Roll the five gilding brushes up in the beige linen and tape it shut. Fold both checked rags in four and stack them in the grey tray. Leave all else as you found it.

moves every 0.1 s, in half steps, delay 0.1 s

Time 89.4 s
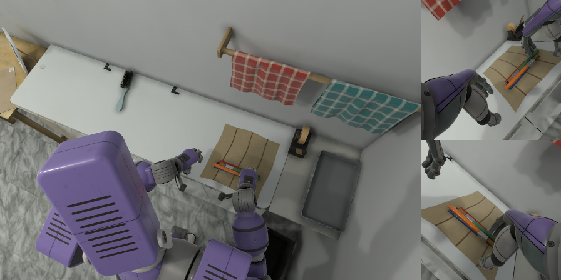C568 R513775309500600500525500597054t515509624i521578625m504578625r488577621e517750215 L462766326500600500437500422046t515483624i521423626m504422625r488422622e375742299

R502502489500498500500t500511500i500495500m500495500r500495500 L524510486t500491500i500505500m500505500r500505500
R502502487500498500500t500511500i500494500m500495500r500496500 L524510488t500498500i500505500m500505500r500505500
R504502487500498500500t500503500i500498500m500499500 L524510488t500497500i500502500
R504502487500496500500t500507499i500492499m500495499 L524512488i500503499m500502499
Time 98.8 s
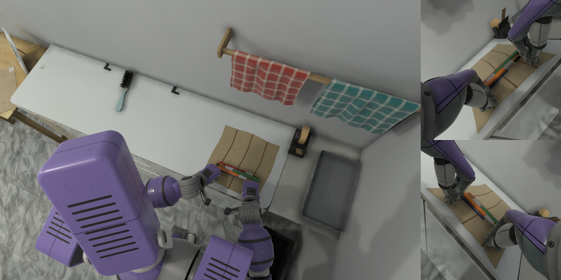C568 R515785301500600500516500599000t514548624i522550626m505546625r488547622e520745203 L481786317500600500437500422000t513452624i522451625m503455625r487453622e391750290

R502488502 L502488502
R500492502t501495501i499500500m499504501r500504500 L500492502t502504500i499499500m501495500r500496500
R500496500
Rt501496500m500504500
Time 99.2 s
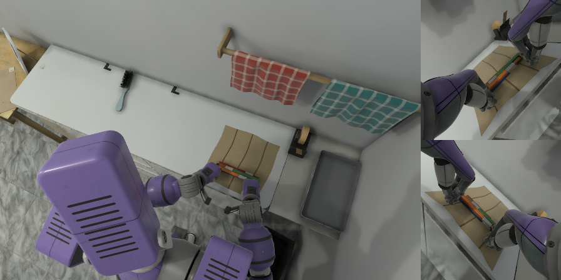C568 R515783301500600500516500599000t515545625i522552626m504547625r488549622e521745203 L481783317501600500437501422000t514454624i521448626m503452625r488451622e391750291

Rt500498499i499499499m500503500 Lt502486495i499511496m501502499
Rt500501499i499497499 Lt503480492i499513494m501504498
Rt500507497i499495498m499500500 Lt502489496i499508497m500502499
Rt501504499i500497499m499500500 Lt501500499i500502499m499500500
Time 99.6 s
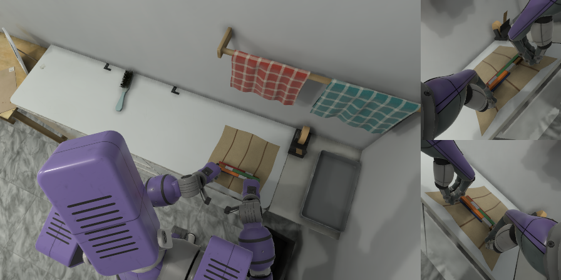C568 R515783301500600500516500599000t514543624i521552626m504550625r488551622e521745203 L481783317501600500437501422000t514454624i522449626m504450625r487449622e391750291

Rt501503499 Lt501501499m499499500
Li500502499
Rm501500500 Lt500498499i500502499
Ri500498499 Lm500500501
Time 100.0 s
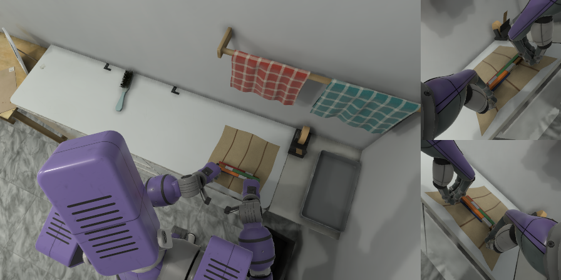C568 R515783301500600500516500599000t514543624i522552626m504550625r488551622e521745203 L481783317501600500437501422000t514456623i522448626m503450625r487449622e391750291

hold
hold
R500500500500494500500t500502499 L500500500500508500500
R500500498500486500500t500494500i501505501m500507501r499507501 L498498500500516500500t500506501i500495501m499493501r499493501
R500500498498476500500t500479501i501519502m500516502r499518501 L494498501500524502500t500521501i502482502m500483501r499482501
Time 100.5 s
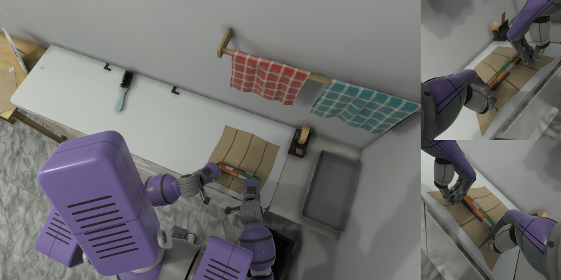C568 R515783301500600500511500599000t514543624i522553626m504551625r487552622e523744203 L481783317500600500433501426000t514457623i522447626m503449626r487448622e390750293

R500498498498470500500t500472501i501524501m499525501r500528500 L492500501500530502500t501528501i500474501m499471502r500473500
R501498496500468500500t500475500i500524500m500518500r501519499 L492500501500532500500t500525500i499478500m501480500r501480499
R501500496500468502500i498513498m500515499r501510499 L492498501498532500500t500515499i498486498m501486498r501490499
R501500496498468500500r500505499 L492498501498532500500t500506500m501495498r500495499
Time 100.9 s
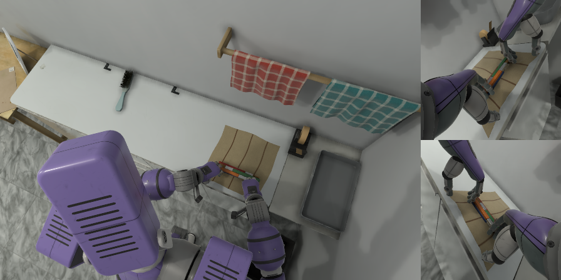C568 R516783300501600500487501599048t514514624i523580627m504576626r488577622e533739204 L479783317500600500417500444049t514486624i522421626m503422626r487423622e385746299

R501498496498468500500t500498500 L494498503500532500500i499498499
R499498496500468500500t501500501 L494500501500534502500
R499500496500468500500t501501500 L492500501498534502500t501499500
R502498498500468500500 L492498501498532500500i500501500
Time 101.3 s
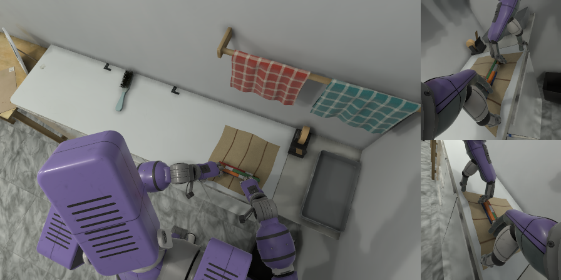C568 R516783299501600499463501593053t515513625i521581625m504580626r487581621e541733206 L478783318498600501406499467053t514487624i521419625m503420625r487420621e381741306

R501500496498468500500 L492498501498532500500
R499500496498470502500 L492500501498532500500e490472534
R499498496498468502500 L492500501500534500500
R501498496500468500500 L494498501500534500500
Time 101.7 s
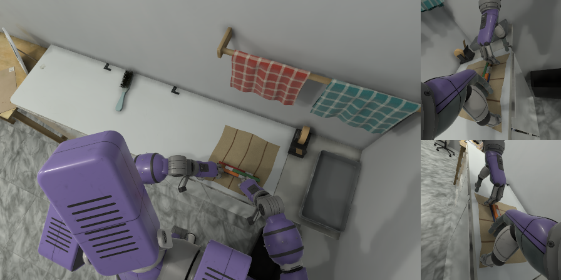C568 R516782298501600498442502581052t515513624i521581625m504580626r487581621e547729209 L476782318499600501400499492052t515487624i521420625m503420625r487419621e378735312

R501498496500468500500 L494498501498534502500
R499500496498468500500 L492498501498534502500
R500500498498468500500 L492498503500532500500
R500498498500474500500 L494500501500524500500
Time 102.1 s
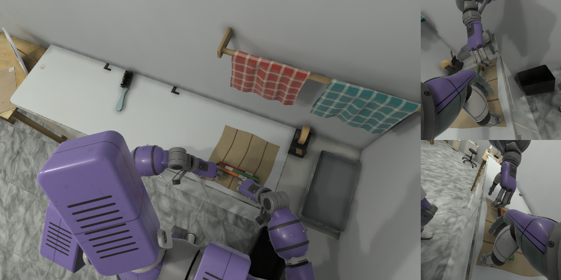C568 R516782298502600498423502564052t515513624i521581625m504580626r487581621e550727214 L475782318498600501402498517052t515487624i521420625m503420625r487419621e379730318

R502498498500482500500 L496500501498518500500
R500500498
hold
hold
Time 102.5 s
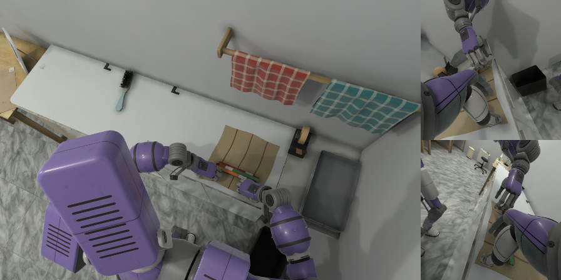C568 R516782297502600499418502558052t515513624i521581625m504580626r487581621e550726215 L474782318498600501403498525052t515487624i521420625m503420625r487419621e379729319

hold
Lt500503501i499496501m501505498r500501500
Lt500510501i497488501m501518489r501513496
Lt500519500i495480500m501531471r501531479
Lt500521498i495480497m502530458r502538456
Li498488497m501516465r502524453
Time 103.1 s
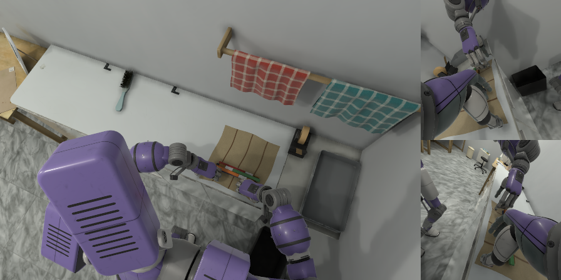C568 R516782297502600499419502558052t515513624i521581625m504580626r487581621e550727215 L474782318498600501403498525062t515501625i518402626m505446604r488444608e379729319

Lt500507498i498495498m500505480r502508469
Lm501501492
Lr500500496
hold
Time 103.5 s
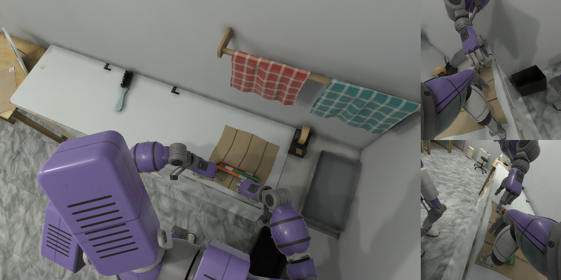C568 R516782297502600499419502558052t515513624i521581625m504580626r487581621e550727215 L474782318498600501403498525070t515511623i515397625m506456576r490460568e379729319

Lm500500499
Rt500499500i499501500m500499499
Rt500493501i498508501m500486493r500492498
Rt500484501i496517501m501471478r501477488
Rt500479499i495521498m502467460r502461465
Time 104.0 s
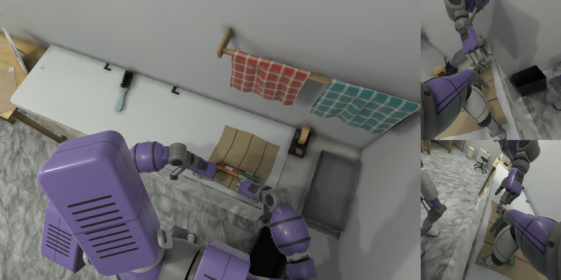C568 R516782297502600499419502558056t515506625i519590627m504564617r487570618e550727215 L474782318498600501403498525070t515512623i515396624m506456574r490460566e379729319

Rt500482498i496515497m502479462r503469451
Rr502485461
Rm500498492
Rm500500494r500501494
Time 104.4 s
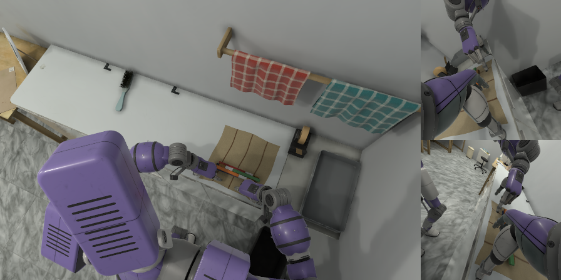C568 R516782297502600499419502558071t515488623i515605624m506543579r490540569e550727215 L474782318498600501403498525071t515512623i515396624m506456574r490460566e379729319

hold
hold
R500502500t500503501i500497501 Lt500491502i500503501
R500504500t500508501i499491501 L500502500t500485502i500509501
